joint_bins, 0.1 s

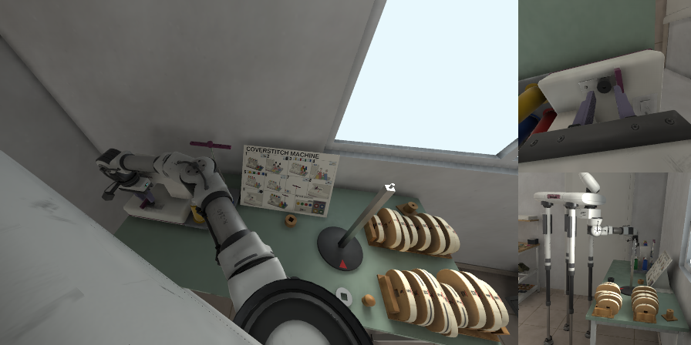R joints -52 89 -100 52 -88 81 -94, 394 664 878, 5 2 -100, -31 95 0, 34. Torso joints 687. Base. Head 29 46. Camera 241 39 1480, 61 33 -72, 48 -88 0

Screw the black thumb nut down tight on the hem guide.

129 131 129 132 129 130 129 101 128 128 128 128 128 128
